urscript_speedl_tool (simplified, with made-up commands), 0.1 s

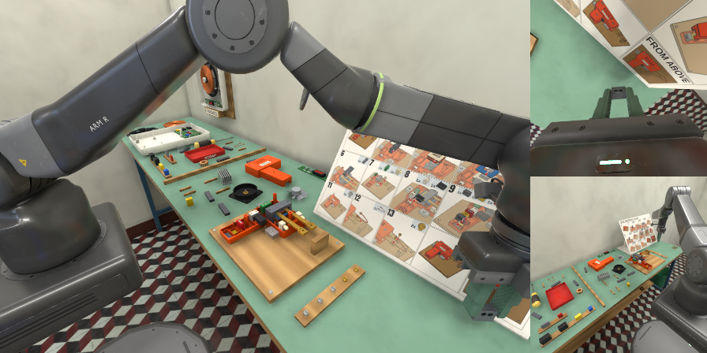R 301 346 221, 0 100 0, 99 0 -11, 25. Base. Camera 402, -3 47 88, 100 5 0

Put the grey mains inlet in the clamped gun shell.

speedl(in_tool([0.024, -0.052, -0.114, 0.02, 0.00, 0.13]), a=5)
rq_move(255)
set_base([0.000, 0.000, 0.00])
